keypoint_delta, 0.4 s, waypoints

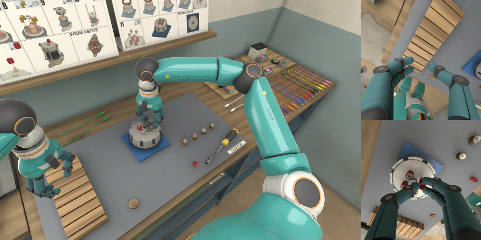R -64 557 498, 1 100 0, 95 -1 -31, 5, tips 0 -11 145, 12 11 146, -12 10 146. L -271 507 232, 0 100 0, 39 0 92, 30, tips 0 24 145, 12 -23 147, -12 -23 147. Base. Camera 692, 7 73 68, 100 -9 0

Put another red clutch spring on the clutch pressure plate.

R500509500505499499495499502t500508497i500494498m500493497 L500500500498500496501500504t500500500i500501500
